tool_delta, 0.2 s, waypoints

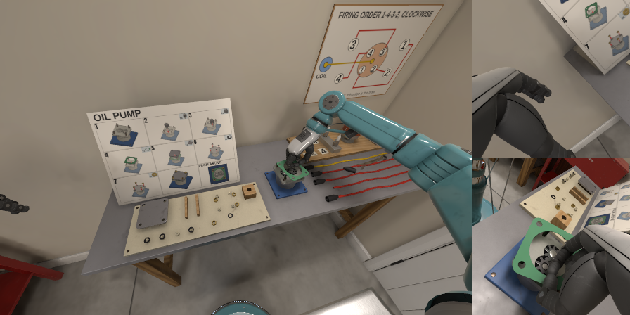R 216 416 382, 13 99 -7, -95 11 -30, 0, tips 18 38 102, 20 52 105, 7 44 65. L -473 330 117, 0 100 0, 25 0 -97, 96, tips 15 12 123, 21 -106 124, 4 -106 125. Base. Head -14 44. Camera 481, 0 70 72, 100 0 0

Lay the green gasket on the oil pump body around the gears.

R500500499501501500501t500503502i500497500m500500500 L501499500500500500500 B500500500
